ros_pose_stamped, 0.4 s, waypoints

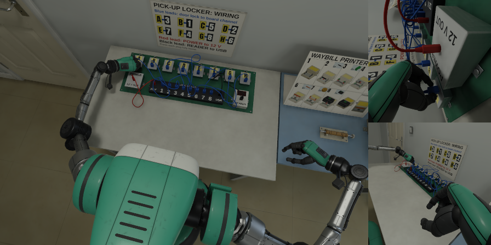R 329 -450 222, -11 55 -83, 75 59 29, 12, tips 15 28 124, 15 66 126, 6 44 74, -10 40 66, -21 39 60. L 707 342 45, 77 1 -64, -7 99 -7, 5, tips 13 -35 124, 17 -65 126, 6 -45 63, -10 -43 56, -22 -42 51. Base. Camera 92 -82 1061, 31 7 -95, 23 -97 0
right_pose: {position: {x: 0.3288, y: -0.4504, z: 0.2219}, orientation: {x: -0.384, y: -0.876, z: -0.238, w: 0.170}}
right_gripper: {position: 0.0119}
right_thumb: {thumb_x: 0.0153, thumb_y: 0.0280, thumb_z: 0.1241}
right_index: {index_x: 0.0152, index_y: 0.0663, index_z: 0.1256}
right_middle: {middle_x: 0.0064, middle_y: 0.0435, middle_z: 0.0740}
right_ring: {ring_x: -0.0097, ring_y: 0.0398, ring_z: 0.0657}
right_little: {little_x: -0.0210, little_y: 0.0388, little_z: 0.0598}
left_pose: {position: {x: 0.7073, y: 0.3417, z: 0.0451}, orientation: {x: -0.050, y: 0.904, z: -0.018, w: 0.424}}
left_gripper: {position: 0.0047}
left_thumb: {thumb_x: 0.0131, thumb_y: -0.0354, thumb_z: 0.1241}
left_index: {index_x: 0.0165, index_y: -0.0650, index_z: 0.1264}
left_middle: {middle_x: 0.0061, middle_y: -0.0451, middle_z: 0.0630}
left_ring: {ring_x: -0.0100, ring_y: -0.0431, ring_z: 0.0556}
left_little: {little_x: -0.0219, little_y: -0.0419, little_z: 0.0508}
base: {forward: 0.0000, left: 0.0000, turn_left: 0.000}

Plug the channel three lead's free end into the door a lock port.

right_pose: {position: {x: 0.3288, y: -0.4505, z: 0.2217}, orientation: {x: -0.384, y: -0.876, z: -0.238, w: 0.170}}
right_gripper: {position: 0.0117}
right_thumb: {thumb_x: 0.0152, thumb_y: 0.0281, thumb_z: 0.1241}
right_index: {index_x: 0.0153, index_y: 0.0661, index_z: 0.1250}
right_middle: {middle_x: 0.0063, middle_y: 0.0436, middle_z: 0.0742}
right_ring: {ring_x: -0.0098, ring_y: 0.0403, ring_z: 0.0652}
right_little: {little_x: -0.0207, little_y: 0.0387, little_z: 0.0597}
left_pose: {position: {x: 0.6688, y: 0.3425, z: 0.1040}, orientation: {x: -0.065, y: 0.909, z: -0.038, w: 0.410}}
left_gripper: {position: 0.0126}
left_thumb: {thumb_x: 0.0145, thumb_y: -0.0278, thumb_z: 0.1237}
left_index: {index_x: 0.0155, index_y: -0.0662, index_z: 0.1255}
left_middle: {middle_x: 0.0061, middle_y: -0.0450, middle_z: 0.0694}
left_ring: {ring_x: -0.0100, ring_y: -0.0409, ring_z: 0.0614}
left_little: {little_x: -0.0214, little_y: -0.0403, little_z: 0.0555}
base: {forward: 0.0000, left: -0.0001, turn_left: 0.000}
